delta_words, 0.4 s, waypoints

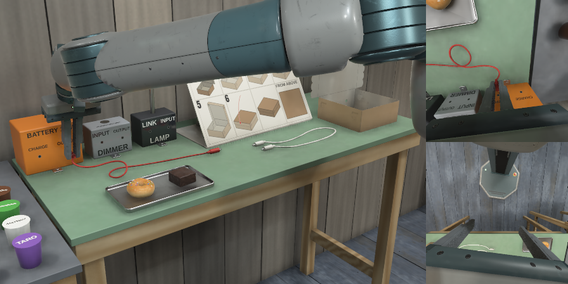R 287 189 979, 0 100 0, -90 0 -43, 128. L -362 467 1137, -17 95 25, -83 0 -56, 11. Base. Camera 522, -1 36 93, 100 2 0

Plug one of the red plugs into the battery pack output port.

R right 0 L left 3 down 1 away 9 close 11 B500500500
